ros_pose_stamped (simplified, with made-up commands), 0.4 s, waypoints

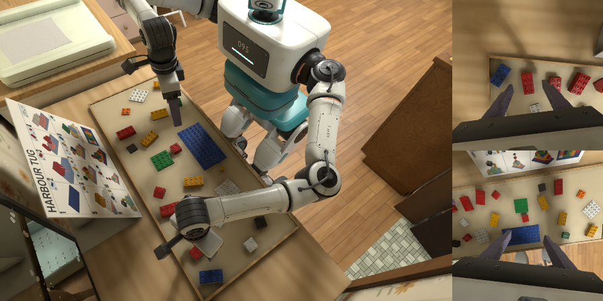R 409 -14 207, 0 0 -100, -36 -93 0, 88. L 573 324 55, 0 0 -100, 17 -98 0, 78. Base. Camera 638 489 816, -36 -40 -84, -77 64 2
right_pose: {position: {x: 0.4095, y: -0.0141, z: 0.2071}, orientation: {x: 0.983, y: -0.182, z: 0.000, w: 0.000}}
right_gripper: {position: 0.0880}
left_pose: {position: {x: 0.5729, y: 0.3244, z: 0.0547}, orientation: {x: -0.996, y: -0.087, z: 0.001, w: 0.000}}
left_gripper: {position: 0.0784}
base: {forward: 0.0000, left: 0.0000, turn_left: 0.000}

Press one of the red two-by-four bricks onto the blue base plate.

right_pose: {position: {x: 0.4583, y: -0.0775, z: 0.1559}, orientation: {x: 0.912, y: -0.410, z: -0.001, w: -0.001}}
right_gripper: {position: 0.0707}
left_pose: {position: {x: 0.5730, y: 0.3243, z: 0.0525}, orientation: {x: -0.996, y: -0.087, z: 0.000, w: -0.002}}
left_gripper: {position: 0.0374}
base: {forward: -0.0001, left: 0.0000, turn_left: 0.000}
